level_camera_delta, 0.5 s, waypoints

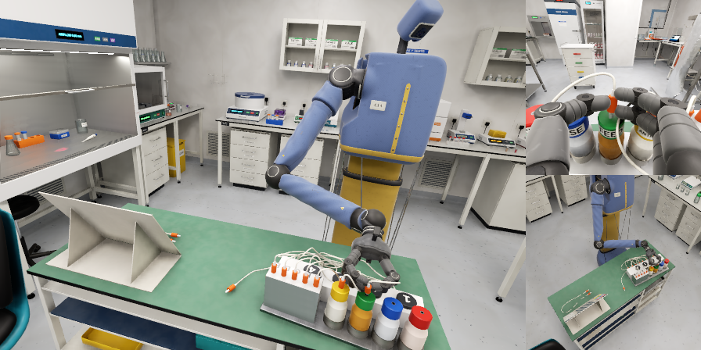R 313 543 573, -34 25 -91, -93 4 36, 5, tips 0 -16 159, 15 10 161, -15 13 161. Base. Camera 718, 2 38 92, 100 -6 0

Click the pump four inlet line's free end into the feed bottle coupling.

R499487498500500500495t500517489i500486491m500485492 B500500500
